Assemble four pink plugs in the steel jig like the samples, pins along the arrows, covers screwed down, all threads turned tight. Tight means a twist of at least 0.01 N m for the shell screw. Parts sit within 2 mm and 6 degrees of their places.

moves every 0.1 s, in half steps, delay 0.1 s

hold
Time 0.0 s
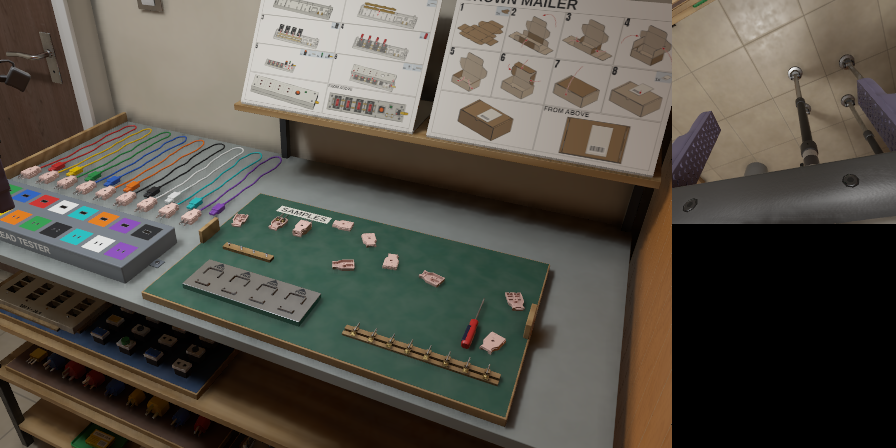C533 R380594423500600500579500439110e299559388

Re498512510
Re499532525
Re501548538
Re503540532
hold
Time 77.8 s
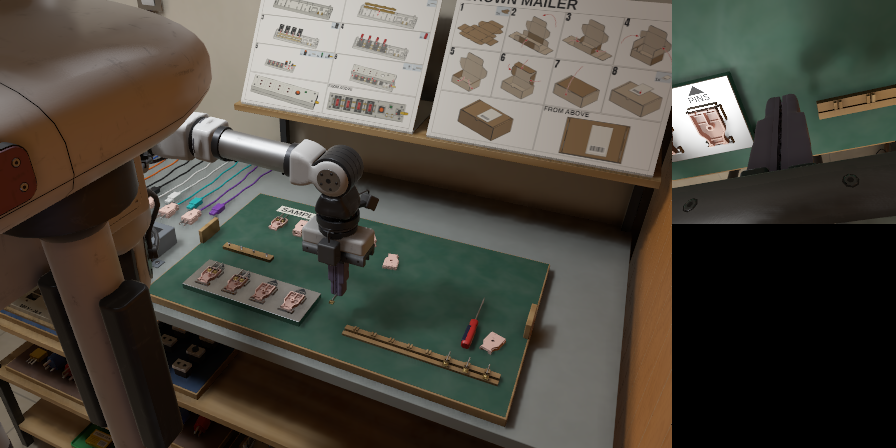C533 R497659451501600500590500456000e413595476

R382506572
R397508562
R419508551
R444510536
R466510522
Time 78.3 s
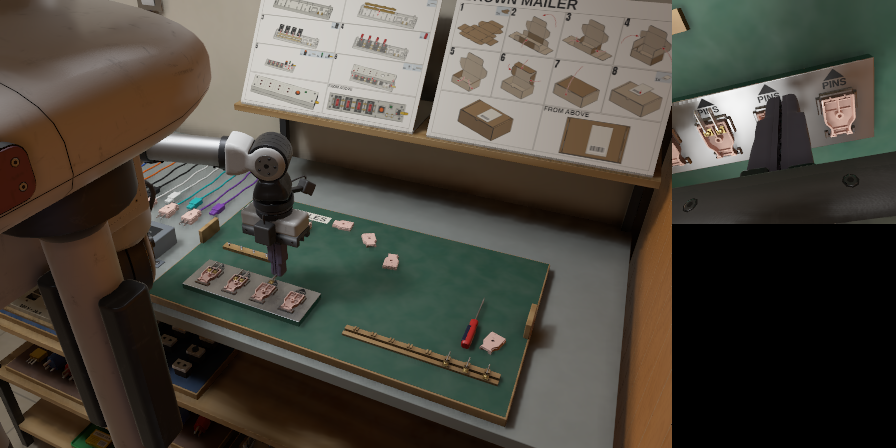C533 R471661467500600500590500456000e382595464

R485514510
R496514505500500500500
R501510502
hold
hold
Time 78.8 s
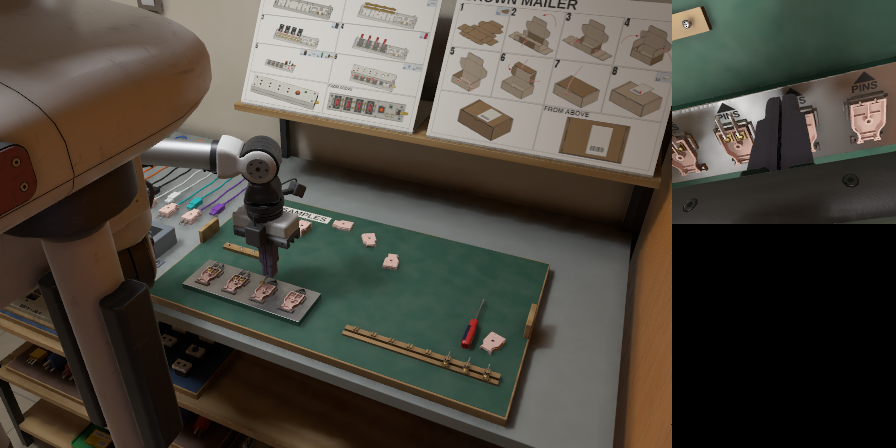C533 R468663469500600500590500456000e378596461

hold
R500504500
R500508500
R500512500
R500510500
R500508500
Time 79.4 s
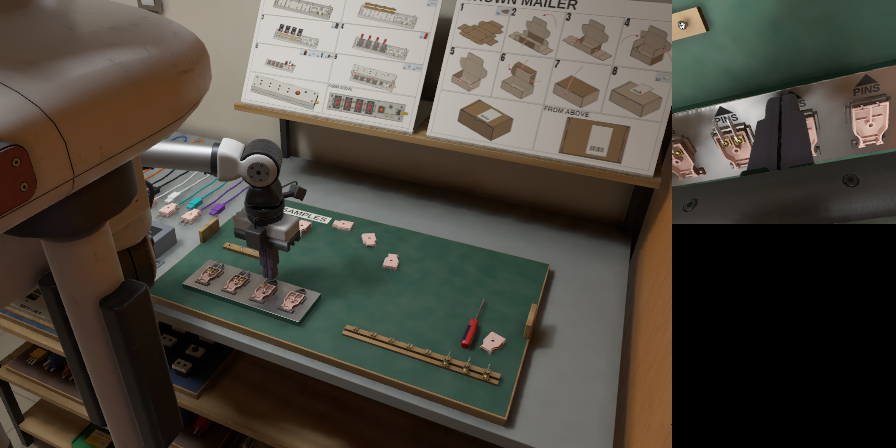C533 R468665469500600500590500456000e378597461

R500506500
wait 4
R500502500500500500512
hold
hold
hold
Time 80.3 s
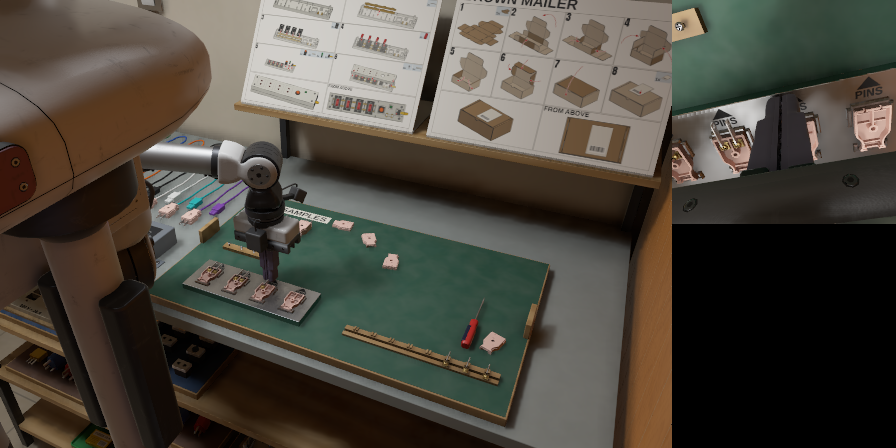C533 R468666469500600500590500456000e378597461

hold
hold
R500498500
R500490500
R502482499
R509480495
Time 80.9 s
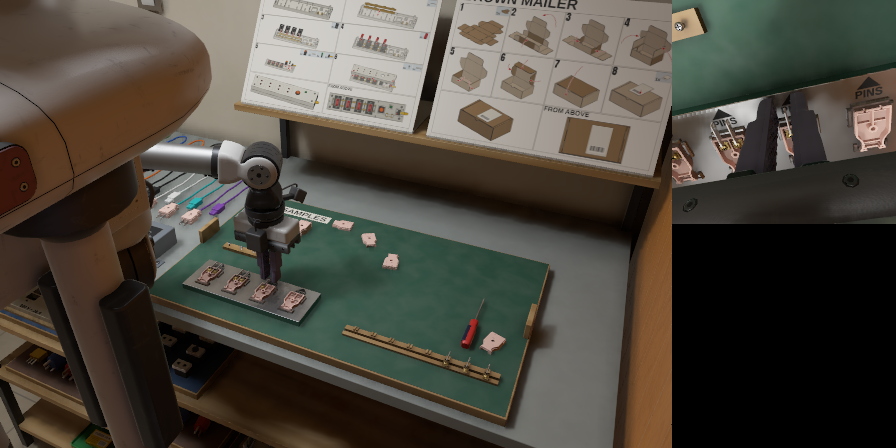C533 R468666469500600500590500456013e378597461

R520482487
R539486475
R560488464
R582488450e585504546
R601490438e608510552
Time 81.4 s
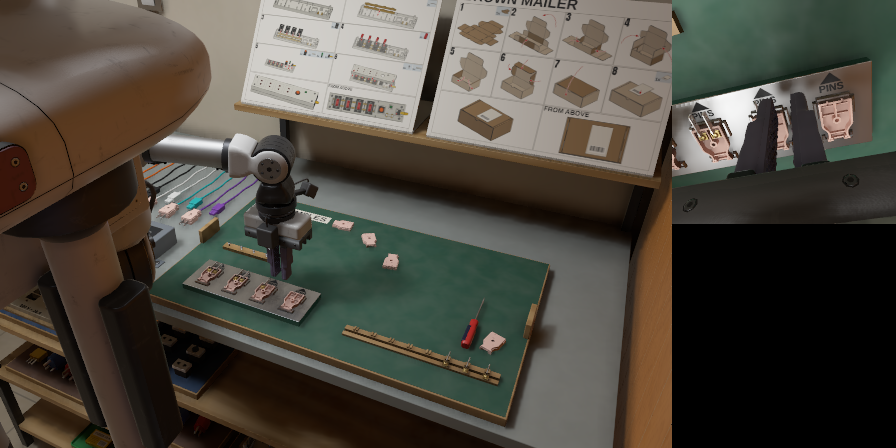C533 R475661465500600500590500456013e385595466

R613494432
R617496430
R620498427
R620500427
R621504428
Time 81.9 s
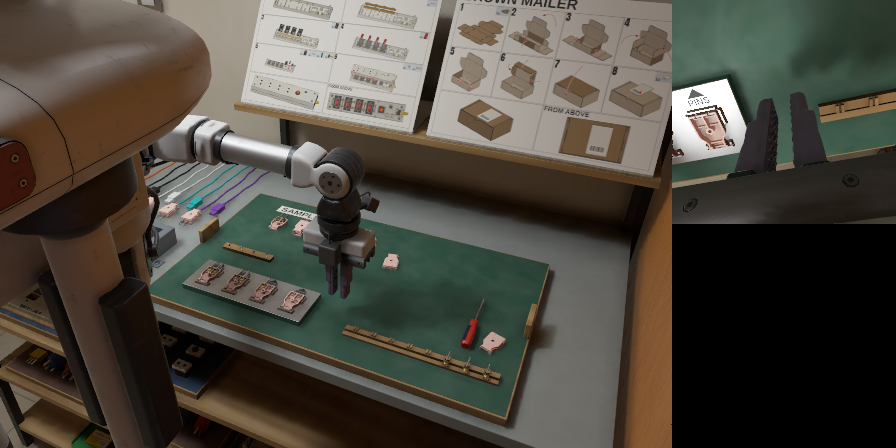C533 R503660448500600500590500456013e418596477

R619506429
R617508430e643512480
R610508434e630512473
R594508442
R576506456
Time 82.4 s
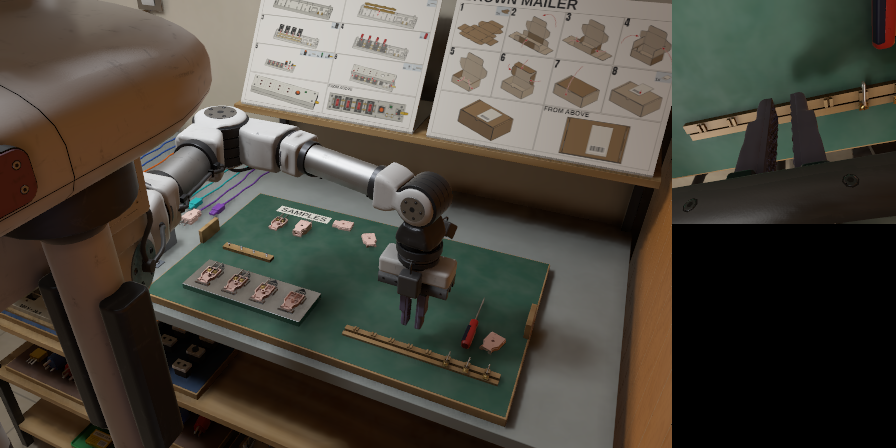C533 R533662430500600500590501456013e454598475

R551510469
R531510482
R514506493
hold
hold
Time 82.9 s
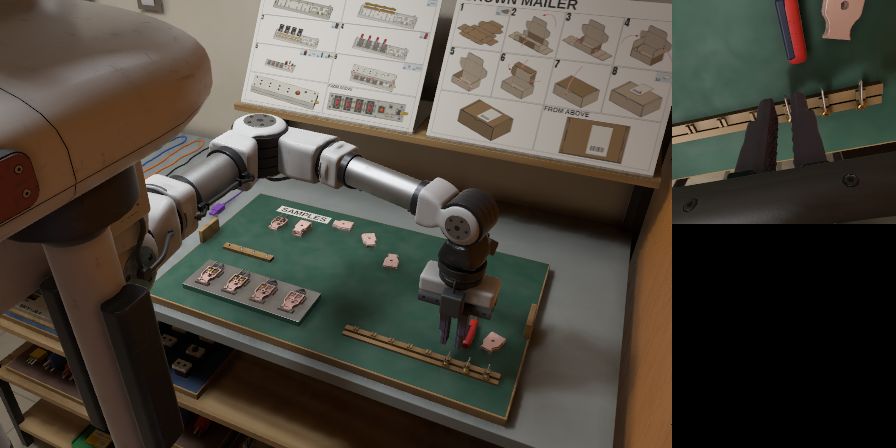C533 R545663423500600500590500456013e468599470

hold
R500502500
hold
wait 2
R500510500
R500518500
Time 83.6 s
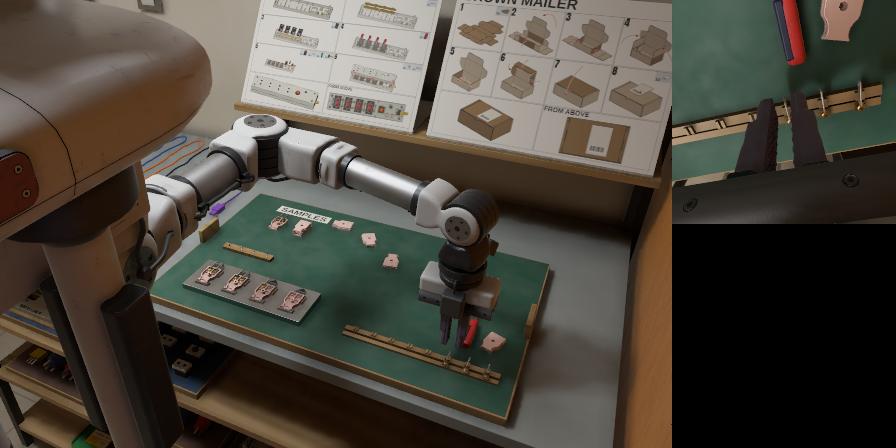C533 R545664423500600500590500456013e468599470

R500522500
R500520500
R500514500
R500510500
hold
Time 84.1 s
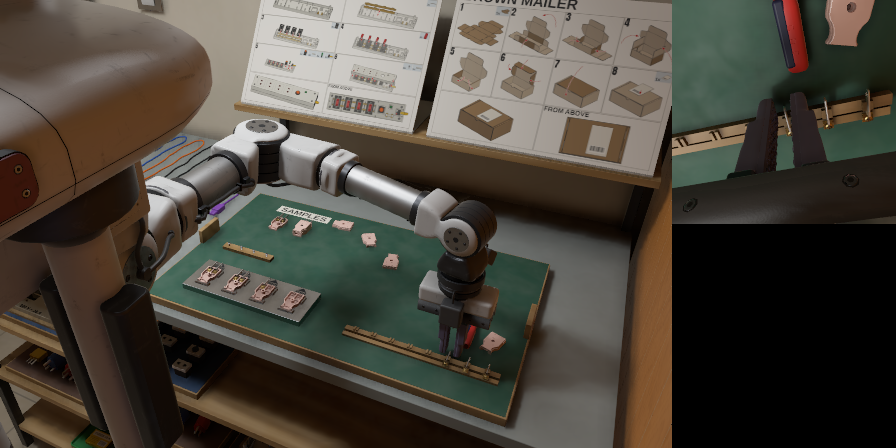C533 R545668423500600500590500456013e468601469

hold
hold
R500500500500500500488
hold
hold
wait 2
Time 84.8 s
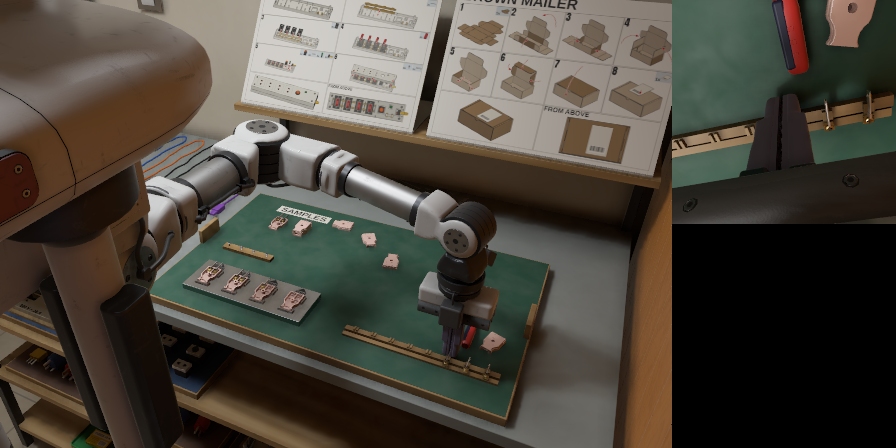C533 R545669423500600500590500456001e468601469

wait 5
R500498500
hold
hold
hold
R500496500
R500490500
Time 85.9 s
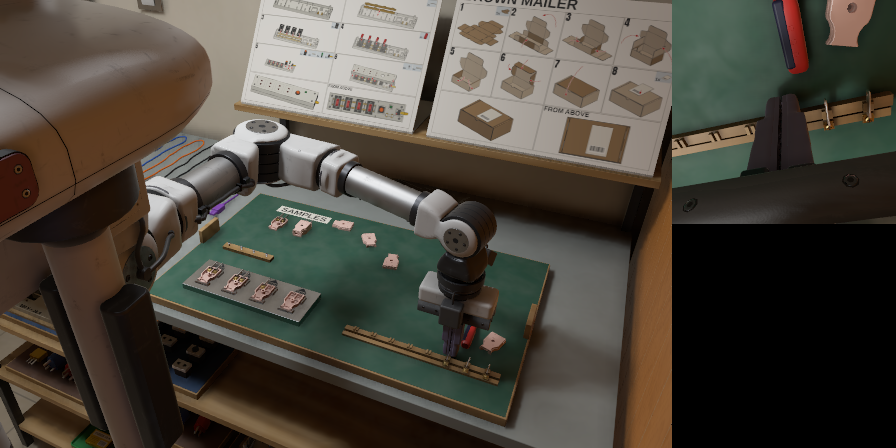C533 R545669423500600500590500456000e468601469

R499482498
R497476499
R491474505
R481476512
R463480524
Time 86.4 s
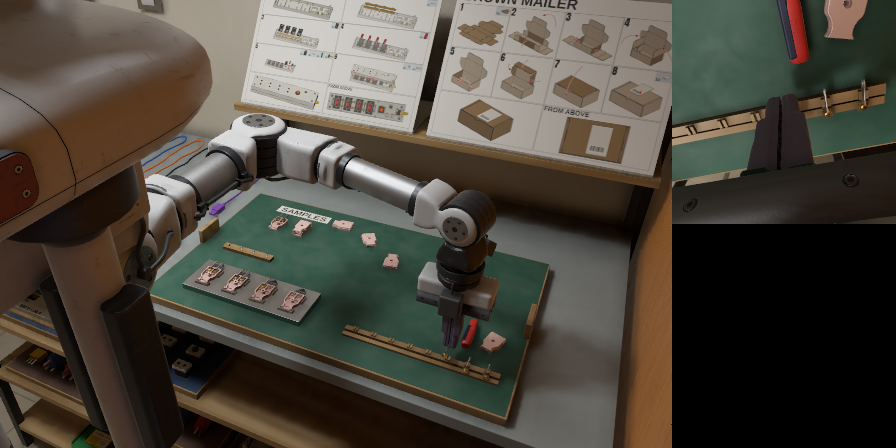C533 R544663423500600500590500456000e467599470

R443482534
R419484549
R403486560
R391490568e369494525
R386494571e362502516
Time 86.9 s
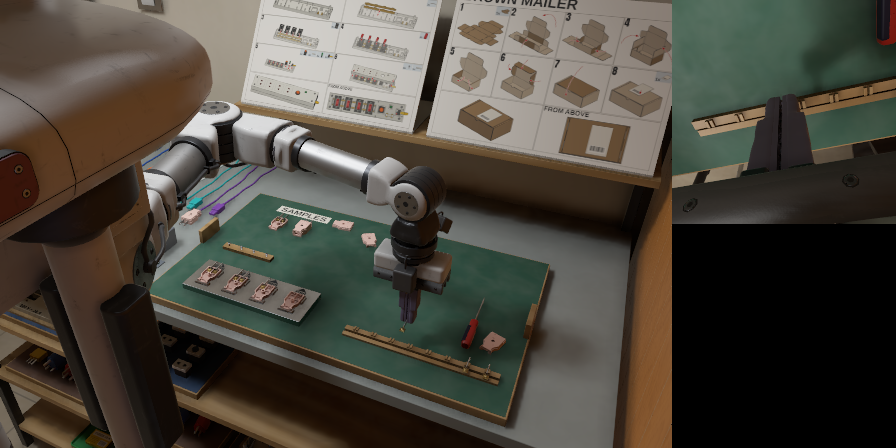C533 R526659434501600500590499456000e449596476

R383498570
R383500570
R383506570
R384506572
R389506569
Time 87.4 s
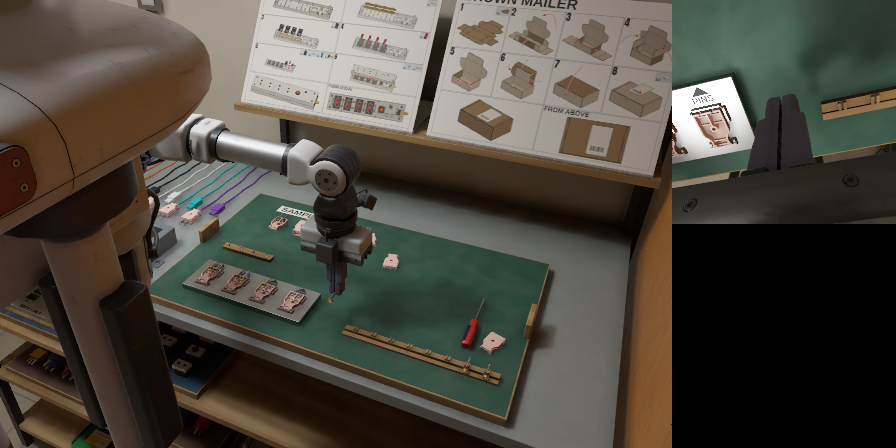C533 R496659452501600500590499456000e412595476

R396506565e381502454
R410508553
R428508544
R453506531
R472510519
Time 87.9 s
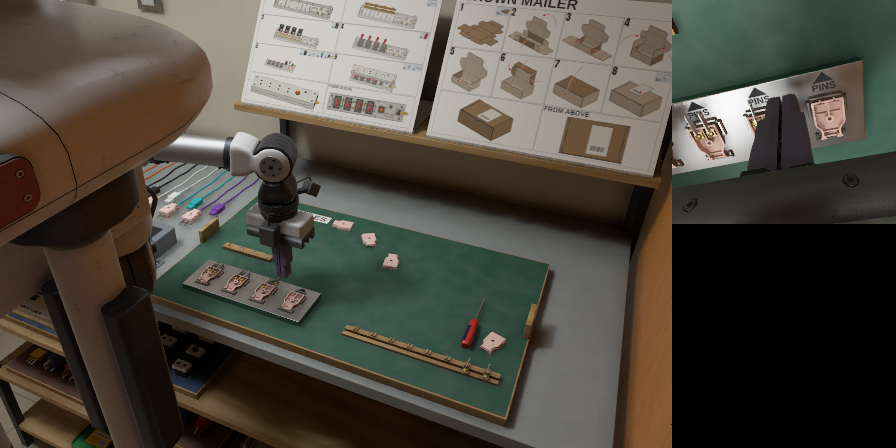C533 R473661466501600500590500456000e384596465

R487512509
R495514503
R500510500
hold
hold
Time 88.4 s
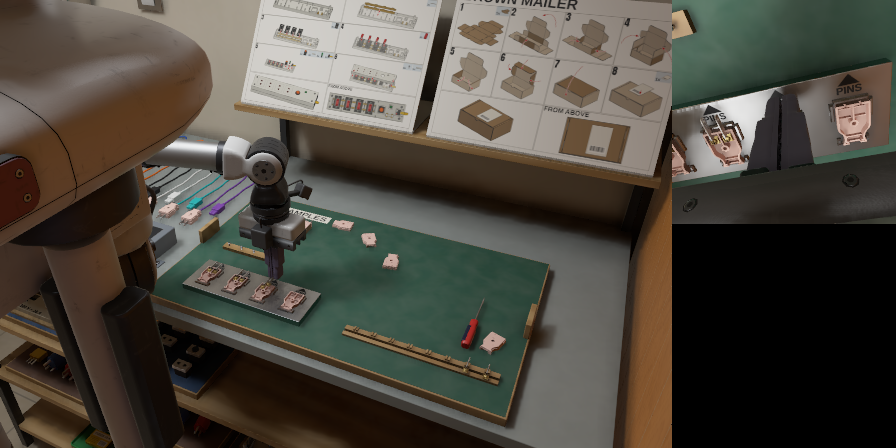C533 R471663468500600500590500456000e380597463

R500500500
hold
R500502500
R500506500
R500510500
R499510498
R499508498
R500506500
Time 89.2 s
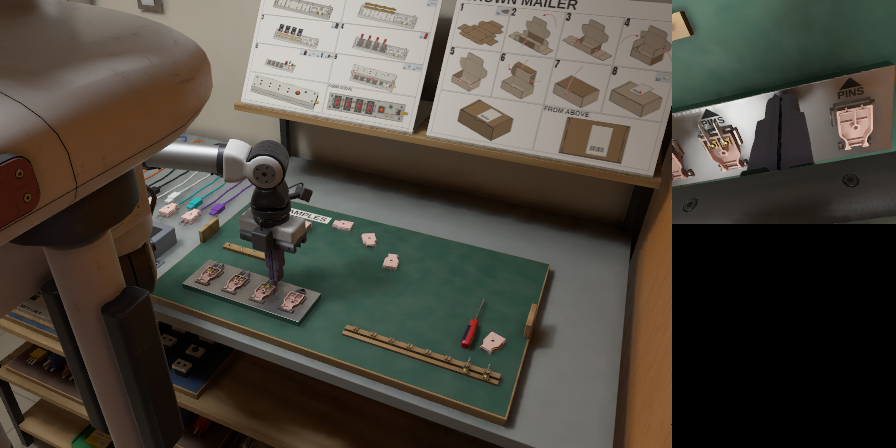C533 R471665468500600500590500456000e380597463

R500504500
R500502500
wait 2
R500502500
R500504500
hold
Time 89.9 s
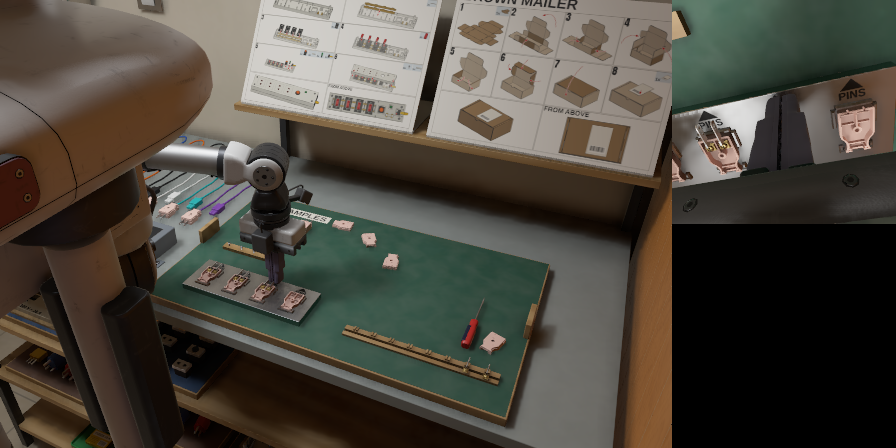C533 R471666468500600500590500456000e381598463

hold
hold
R499502498500500500510
R499502498500500500507
R499500498
R500498500
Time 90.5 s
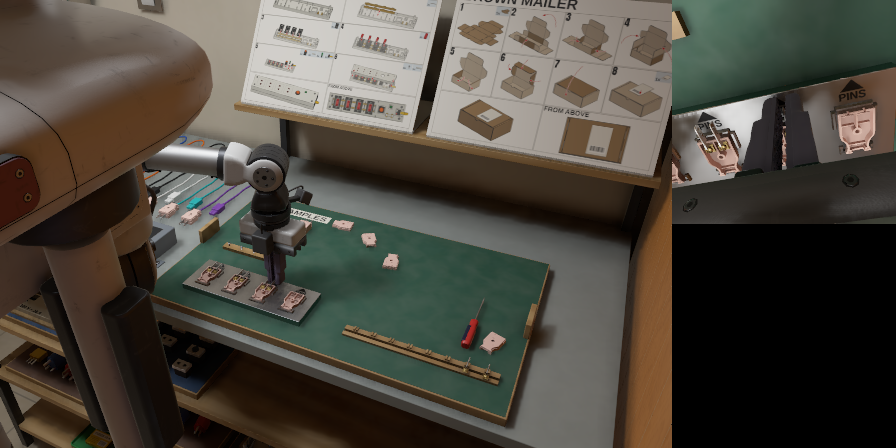C533 R471666467500600500590500456010e381598463

R498492501
R498482501
R504478498
R513482491
R533486481500500500510
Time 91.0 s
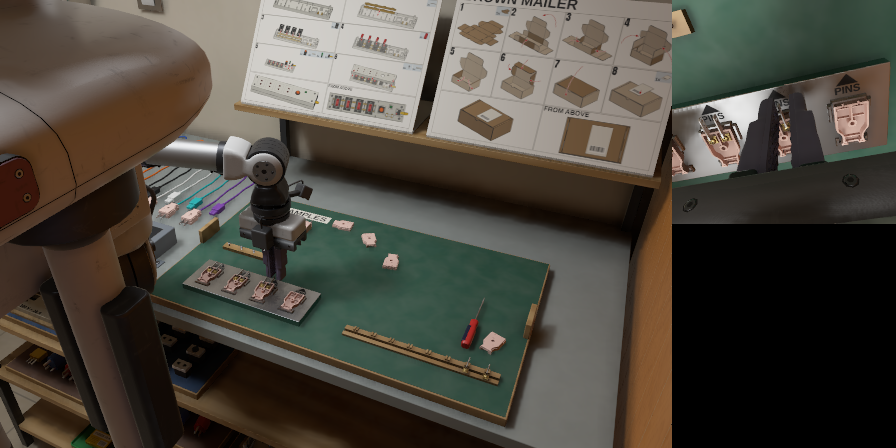C533 R471663467500600500590500456006e381596463

R553488468500500500507
R578488455e583500543
R598490442e609508549
R613492432
R621494426
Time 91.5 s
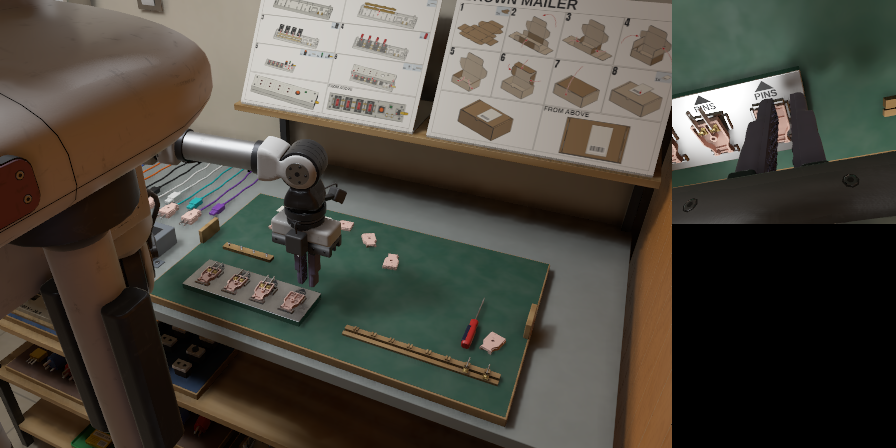C533 R489660457500600500590500456012e397596471

R623500425
R626500426
R624504427
R626504426
R624506427
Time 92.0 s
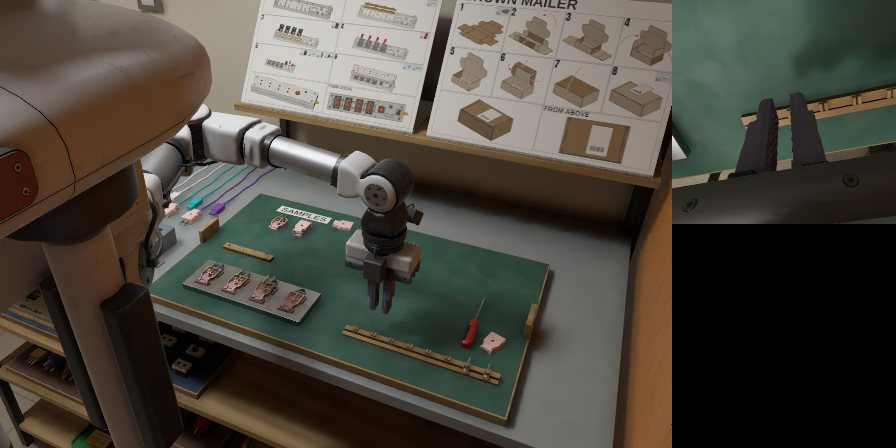C533 R520660438500600500590500456012e436596478

R621508428e640514466
R609510437
R594508447
R570508461
R545510474
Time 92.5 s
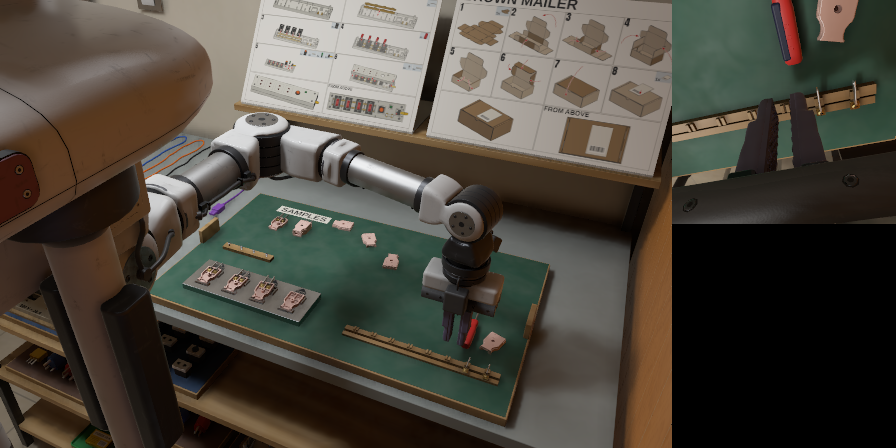C533 R548662422500600500590501456012e469598469

R523510488
R509504495
hold
hold
hold
R501510502
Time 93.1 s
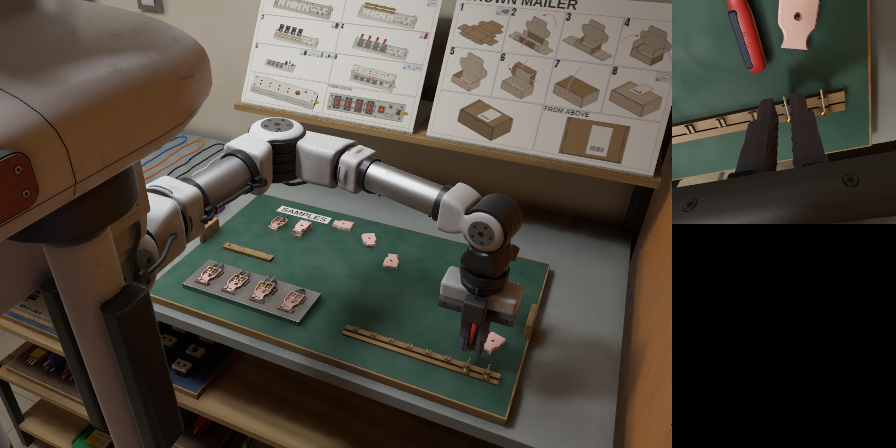C533 R552663419500600500590500456012e475599466

R501518502
R500522500
R500520500
R500516500
R500510500
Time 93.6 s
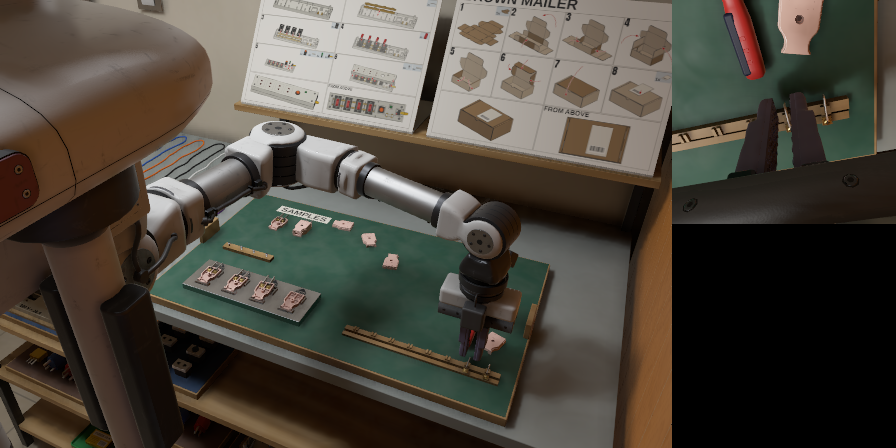C533 R552667419500600500590500456012e475601466

hold
hold
R500500500500500500488
hold
hold
hold
